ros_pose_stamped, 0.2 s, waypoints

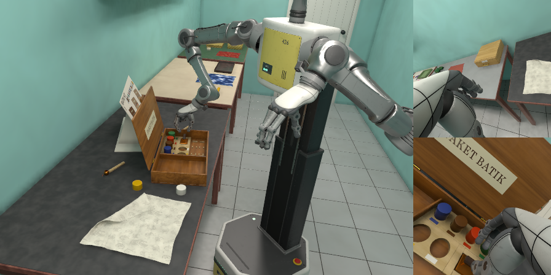R 348 -381 103, -1 -2 -100, 86 -51 0, 29, tips 15 28 134, 26 73 136, 7 73 136, -11 44 64. L 504 448 486, 0 0 -100, -100 0 0, 104, tips 9 10 133, 25 -112 135, 7 -113 135, -11 -113 131. Base. Camera 1078 996 868, -48 -75 -46, -86 51 6
right_pose: {position: {x: 0.3480, y: -0.3810, z: 0.1029}, orientation: {x: 0.867, y: 0.497, z: -0.010, w: 0.004}}
right_gripper: {position: 0.0288}
right_thumb: {thumb_x: 0.0148, thumb_y: 0.0279, thumb_z: 0.1340}
right_index: {index_x: 0.0262, index_y: 0.0732, index_z: 0.1356}
right_middle: {middle_x: 0.0072, middle_y: 0.0726, middle_z: 0.1355}
right_ring: {ring_x: -0.0107, ring_y: 0.0445, ring_z: 0.0644}
left_pose: {position: {x: 0.5037, y: 0.4476, z: 0.4859}, orientation: {x: 0.707, y: -0.707, z: 0.000, w: 0.001}}
left_gripper: {position: 0.1037}
left_thumb: {thumb_x: 0.0088, thumb_y: 0.0099, thumb_z: 0.1331}
left_index: {index_x: 0.0249, index_y: -0.1125, index_z: 0.1348}
left_middle: {middle_x: 0.0065, middle_y: -0.1126, middle_z: 0.1353}
left_ring: {ring_x: -0.0113, ring_y: -0.1133, ring_z: 0.1313}
base: {forward: 0.0000, left: 0.0000, turn_left: 0.000}

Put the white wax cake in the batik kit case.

right_pose: {position: {x: 0.3990, y: -0.2950, z: 0.1029}, orientation: {x: 0.822, y: 0.569, z: -0.004, w: -0.003}}
right_gripper: {position: 0.0592}
right_thumb: {thumb_x: 0.0123, thumb_y: 0.0127, thumb_z: 0.1342}
right_index: {index_x: 0.0260, index_y: 0.0886, index_z: 0.1358}
right_middle: {middle_x: 0.0072, middle_y: 0.0884, middle_z: 0.1355}
right_ring: {ring_x: -0.0107, ring_y: 0.0430, ring_z: 0.0701}
left_pose: {position: {x: 0.5041, y: 0.4482, z: 0.4852}, orientation: {x: 0.707, y: -0.707, z: 0.000, w: 0.001}}
base: {forward: 0.0000, left: 0.0001, turn_left: 0.000}
